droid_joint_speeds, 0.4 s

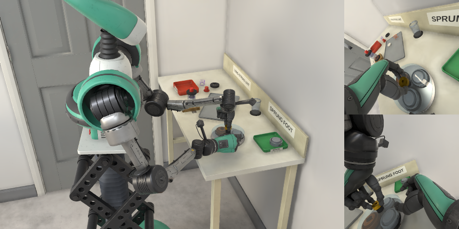R joints 22 16 -62 84 -61 -29 153, 499 112 69, 43 81 -41, 90 -34 26, 21, tips 15 22 124, 15 72 125, 6 43 74, -10 40 66, -21 39 60. L joints 28 3 -23 85 -25 -114 94, 497 205 69, 0 -2 -100, -10 -100 2, 24, tips 15 -25 124, 24 -64 125, 6 -64 125, -10 -43 56, -22 -42 51. Torso joints 329. Base. Camera 165 -1260 1020, 4 86 -51, 100 -7 -3

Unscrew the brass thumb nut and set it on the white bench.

[0.00, 0.00, 0.00, 0.00, 0.00, 0.00, 0.00, 0.77, 0.000, 0.000, 0.000, 0.000, 0.000, 0.000, 0.000, 0.000, 0.000, 0.000, 0.000, 0.000, 0.000, 0.000, 0.000, 0.03, -0.34, 0.33, -0.21, -0.43, -0.02, 0.10, 0.91, -0.001, 0.006, 0.001, 0.001, -0.003, 0.000, 0.001, -0.005, 0.001, 0.000, 0.000, 0.000, 0.000, 0.000, 0.000, 0.001, 0.000, 0.000, 0.002]
